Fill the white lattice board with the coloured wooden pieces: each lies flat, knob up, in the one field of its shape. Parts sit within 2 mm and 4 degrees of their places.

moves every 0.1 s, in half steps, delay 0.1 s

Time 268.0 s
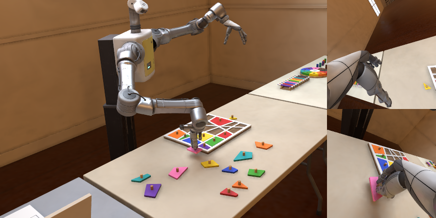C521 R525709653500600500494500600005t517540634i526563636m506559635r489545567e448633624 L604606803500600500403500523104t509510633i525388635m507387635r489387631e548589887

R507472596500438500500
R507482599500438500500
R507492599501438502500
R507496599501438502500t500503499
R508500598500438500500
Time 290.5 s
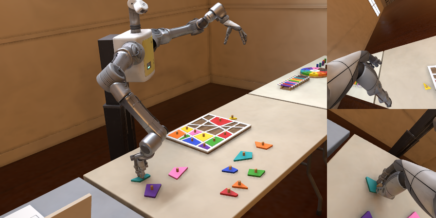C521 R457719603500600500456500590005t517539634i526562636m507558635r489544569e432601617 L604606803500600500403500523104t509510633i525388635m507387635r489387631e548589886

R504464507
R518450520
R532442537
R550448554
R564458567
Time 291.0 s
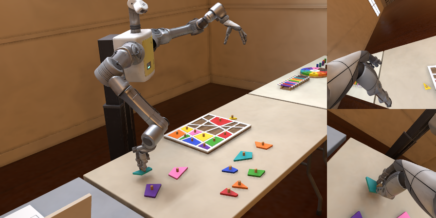C521 R461709607500600500455500590005t517538634i525562635m507557635r489545567e431592617 L604606803500600500403500523104t509510633i525388635m507387635r489387631e548589887

R571472575t500504499m500499500
R573484579
R574494580
R573498579e537528496
R575498578
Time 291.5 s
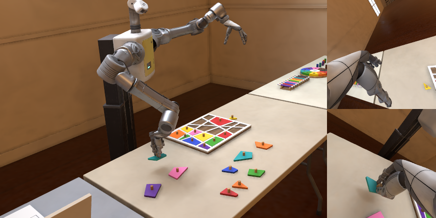C521 R482703628499600500456500590005t517538634i525562635m507558636r489545567e437593617 L604606803500600500403500523104t509510633i525388635m507387635r489387631e548589886

R573498579
R573498579
R573496579
R573498579
R573498579
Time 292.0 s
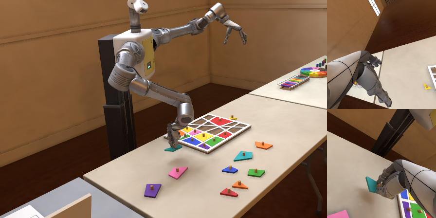C521 R502703649499600500456500590005t517538634i525562635m507558636r489545567e449604617 L605606803500600500403500523104t509510633i525388635m507387635r489387631e548589887

R573498579
R573498579e569540514
R573498579
R575498578
R573498579
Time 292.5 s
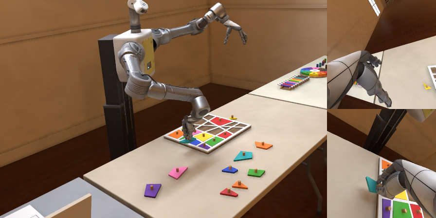C521 R522703670499600500455500590005t517538634i525562635m507558636r489545567e467616621 L605606803500600500403500523104t509510633i525388635m507387635r489387631e548589887

R572498577
R572496577
R573498579e580528543
R573498579
R572498577
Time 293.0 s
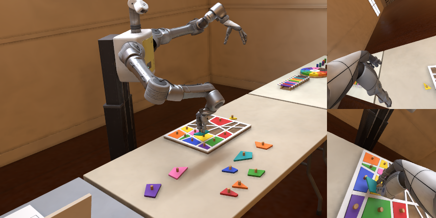C521 R542703690499600500456500590005t517538634i525562635m507558636r489545567e488624632 L605606803500600500403500523104t509510633i525388635m507387635r489387631e548589887

R572498577
R572498577
R572498577
R572498577e577510574
R572498577
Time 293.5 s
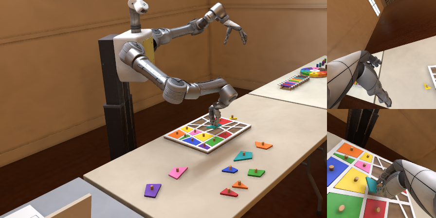C521 R563703711499600500456499590005t517538634i525562635m507558636r489545567e508630649 L605606804500600500403500523104t509510633i525388635m507387635r489387631e548589887

R572500577
R572504577
R570510573
R560518563
R548522549
